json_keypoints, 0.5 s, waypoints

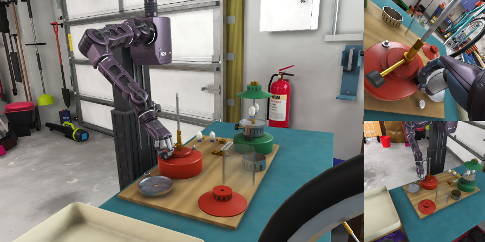R 385 -502 912, 0 1 -100, 96 -28 0, 19, tips 10 24 104, 21 55 105, 5 56 105, -8 34 50, -18 33 45. Base. Camera 862 -1260 1281, -45 85 -28, 89 46 -4
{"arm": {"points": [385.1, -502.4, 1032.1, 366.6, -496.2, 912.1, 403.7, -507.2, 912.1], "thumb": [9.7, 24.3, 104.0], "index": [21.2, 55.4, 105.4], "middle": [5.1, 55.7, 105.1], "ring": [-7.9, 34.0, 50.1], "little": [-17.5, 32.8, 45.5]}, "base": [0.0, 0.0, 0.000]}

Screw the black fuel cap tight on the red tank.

{"arm": {"points": [384.4, -502.7, 1032.6, 375.1, -494.9, 912.6, 394.5, -508.8, 912.6], "thumb": [18.1, 49.9, 93.9], "index": [17.8, 40.9, 100.6], "middle": [4.7, 43.2, 99.4], "ring": [-8.9, 34.9, 47.3], "little": [-17.5, 33.8, 43.5]}, "base": [0.0, -0.2, 0.000]}
